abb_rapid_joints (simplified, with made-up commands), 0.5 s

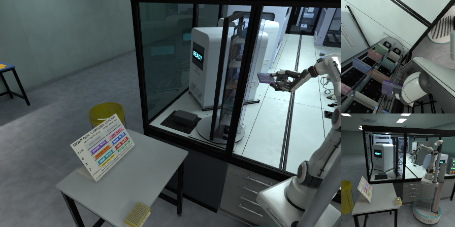R joints 46 -14 98 -97 -102 -45, 536 -137 616, 85 53 -2, -2 0 -100, 10, tips 21 50 176, 33 81 178, 9 82 178, -14 61 80, -31 60 72. Torso joints 581. Base. Camera -278 898 1094, 78 -34 -53, -40 -92 -1
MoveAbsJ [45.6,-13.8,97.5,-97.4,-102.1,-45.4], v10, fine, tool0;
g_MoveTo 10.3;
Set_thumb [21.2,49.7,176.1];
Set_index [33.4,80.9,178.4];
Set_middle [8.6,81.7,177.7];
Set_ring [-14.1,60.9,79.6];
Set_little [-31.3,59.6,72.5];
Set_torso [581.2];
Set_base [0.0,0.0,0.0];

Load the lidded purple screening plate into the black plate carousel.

MoveAbsJ [35.1,-7.4,81.3,-115.2,-84.9,-26.5], v300, fine, tool0;
g_MoveTo 0.0;
Set_thumb [24.5,75.8,166.2];
Set_index [31.3,66.5,173.3];
Set_middle [8.0,69.2,171.7];
Set_ring [-14.4,60.6,79.0];
Set_little [-30.8,59.6,72.5];
Set_base [-0.1,0.0,0.0];
